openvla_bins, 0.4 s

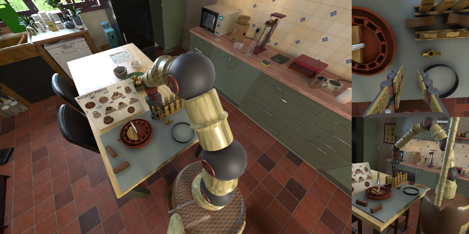R -130 -17 866, 5 64 77, 83 -46 33, 32. Base. Camera 911, 0 -57 -82

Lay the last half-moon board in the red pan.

201 127 156 129 119 115 62 128 128 128
